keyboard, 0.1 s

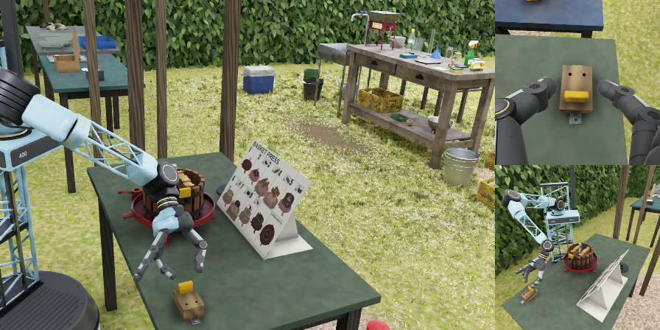R -129 794 1143, 34 64 -69, -90 1 -43, 52, tips 0 -38 176, 30 125 157, 0 37 178, -30 125 157. Base. Camera 909, 2 38 92, 100 -6 0

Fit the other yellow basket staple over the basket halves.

> f11 z3 thumb 0 -2 0 middle 0 2 0
